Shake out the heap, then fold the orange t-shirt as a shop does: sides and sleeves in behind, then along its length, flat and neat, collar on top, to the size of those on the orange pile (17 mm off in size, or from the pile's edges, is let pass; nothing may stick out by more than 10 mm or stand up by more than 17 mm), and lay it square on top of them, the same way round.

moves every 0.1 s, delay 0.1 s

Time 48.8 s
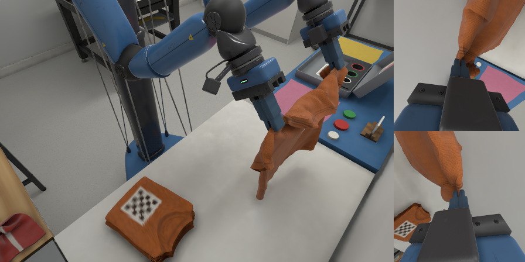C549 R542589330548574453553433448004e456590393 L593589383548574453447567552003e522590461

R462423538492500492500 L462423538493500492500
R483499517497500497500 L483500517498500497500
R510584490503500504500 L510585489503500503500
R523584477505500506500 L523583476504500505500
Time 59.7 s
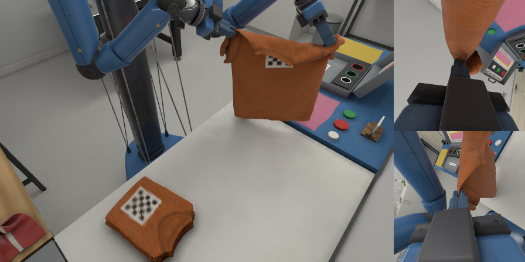C549 R530591435578553534501552415004e419604413 L602591417560571462533521592003e518600475

R500519500e499520500 L499518500e500520500
R499518500e500520500 L499517500e501520500
R499517500e501520500 L500517500e501520499
R500512500e504519500 L500512500e504517497
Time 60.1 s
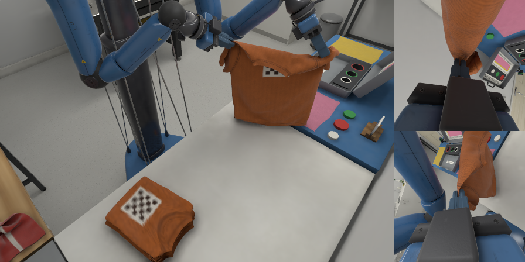C549 R530600435578553534501552415004e418613413 L601600417560571462533521592003e518609475

hold
hold
hold
hold
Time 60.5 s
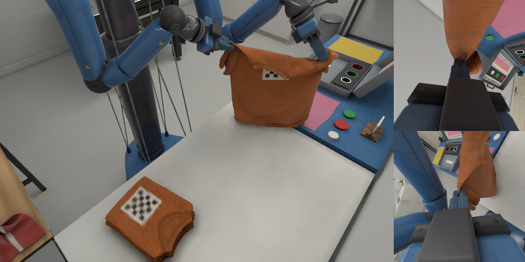C549 R530602435578553534501552415004e419618413 L602602417560571462533521592003e519614474

hold
hold
hold
hold
hold
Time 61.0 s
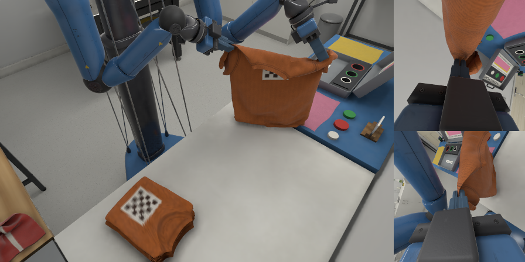C549 R530602435578553534501552415004e419618413 L601602417560571462533521592003e519614475

hold
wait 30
L500499499
R498498497502500502500 L498498494500501499500
R496496493504499505500 L495497488500502499500
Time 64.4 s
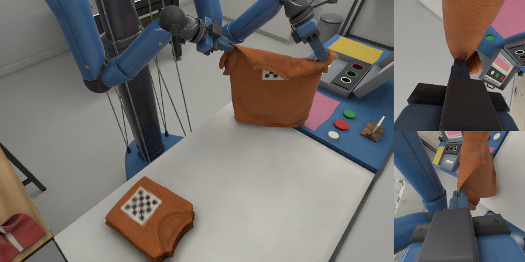C549 R530602435578553534501552415004e419618413 L601602416560571462533521592003e519614474

R493496489506499507500 L491497482500503499500
R491497486508499509500 L488497477500504499500
R490498486508499510500 L486498474500505499500
R488500488507499510500 L484499474500505499500
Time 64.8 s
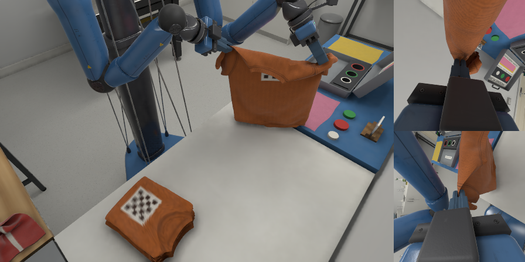C549 R527601431571558540497560420004e423618413 L598601409559570460537521591003e519613472

R488502489505500509500 L483502476501505499500
R488506490503501508500 L483505478501505500500
R488511491502502508500 L483510480501505501500
R488516492501502507500 L484515482501504501500
